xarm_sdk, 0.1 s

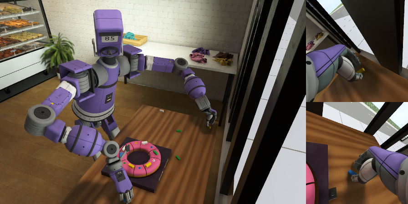R 500 -333 35, 0 1 -100, 94 -34 0, 23, tips 16 28 125, 24 65 126, 7 66 125, -10 40 66. L 559 387 42, 0 1 -100, -17 -99 -1, 23, tips 15 -28 125, 24 -66 125, 6 -66 125, -10 -40 66. Base. Camera 924 -733 855, -51 69 -51, 79 61 3
right.set_servo_cartesian([500.1, -332.7, 35.1, -179.9, -0.5, 70.0])
right.set_gripper_position(201)
right.move_thumb(15.7, 27.8, 124.8)
right.move_index(24.1, 65.4, 125.7)
right.move_middle(6.7, 65.7, 125.4)
right.move_ring(-9.9, 40.2, 66.0)
left.set_servo_cartesian([558.9, 386.9, 41.9, -179.7, 0.1, -9.6])
left.set_gripper_position(206)
left.move_thumb(14.7, -27.8, 124.6)
left.move_index(23.7, -66.3, 124.9)
left.move_middle(6.1, -65.7, 125.5)
left.move_ring(-9.9, -40.3, 65.8)
base.move(0.0, 0.0, 0.0)

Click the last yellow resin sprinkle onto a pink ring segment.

right.set_servo_cartesian([501.6, -331.4, 25.1, -180.0, -0.5, 69.5])
right.move_thumb(15.4, 27.1, 124.3)
right.move_index(24.1, 65.3, 125.8)
right.move_middle(6.7, 65.5, 125.3)
right.move_ring(-9.9, 40.2, 66.1)
left.set_servo_cartesian([558.8, 386.8, 42.0, -179.7, 0.1, -9.6])
left.set_gripper_position(207)
left.move_middle(6.1, -66.3, 125.5)
left.move_ring(-9.9, -40.6, 65.4)
